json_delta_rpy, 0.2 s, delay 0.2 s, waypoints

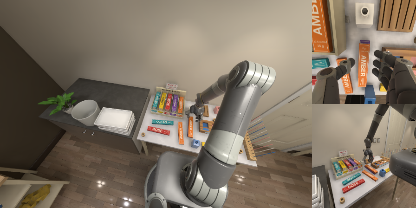R 570 -51 107, 4 -3 -100, 1 -100 3, 51, tips 0 -38 176, 30 36 178, 0 36 178, -30 37 178. Base. Camera 13 173 950, 59 14 -79, 22 -97 0

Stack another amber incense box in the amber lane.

{"arm": {"position": {"x": -0.2, "y": -0.2, "z": -3.5}, "grip": 0.32, "thumb": {"thumb_x": 0.0, "thumb_y": 1.0, "thumb_z": 0.0}, "index": {"index_x": 0.0, "index_y": -1.0, "index_z": 0.0}, "middle": {"middle_x": 0.0, "middle_y": -1.0, "middle_z": 0.0}, "ring": {"ring_x": 0.0, "ring_y": -2.0, "ring_z": 0.0}}}
